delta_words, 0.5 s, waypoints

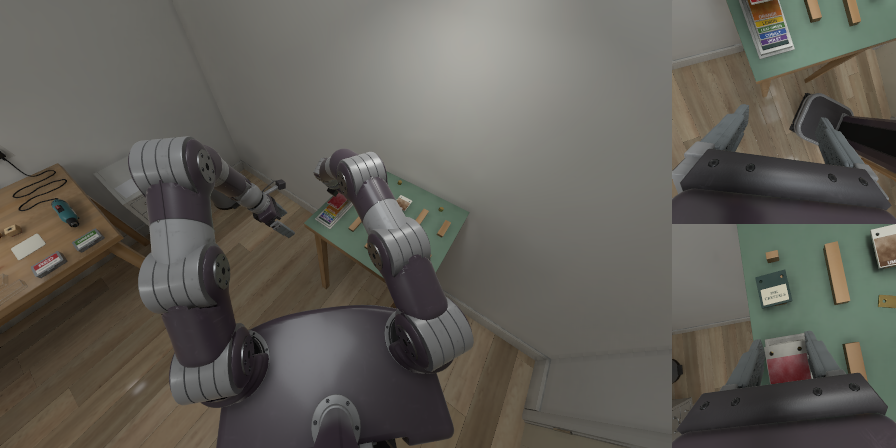R 36 692 635, 31 87 39, 79 0 -62, 57. L -176 650 447, 43 90 8, 38 -10 -92, 94. Base. Camera 761, 0 83 56, 100 0 0

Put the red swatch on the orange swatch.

R right 2 down 1 tipaway 0 close 10 L right 0 tipaway 0 B500500500
